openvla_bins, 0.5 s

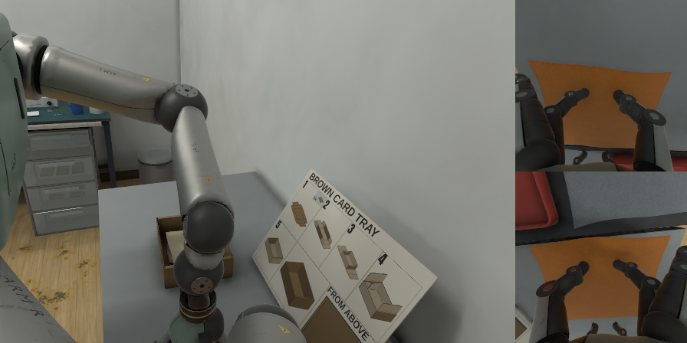R -48 442 503, -10 89 44, -93 8 -37, 36, tips 0 -28 145, 23 103 129, 0 26 147, -23 102 129. L -113 359 656, -10 89 44, 93 -8 36, 35, tips 0 27 145, 23 -101 131, 0 -26 146, -23 -103 129. Base. Camera 670, 8 -89 -45

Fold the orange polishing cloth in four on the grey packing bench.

127 142 134 128 128 128 72 128 128 128 128 128 128 128 128 128 128 128 128 128 142 134 128 128 128 72 128 128 128 128 128 128 128 128 128 128 128 128 128 128 128
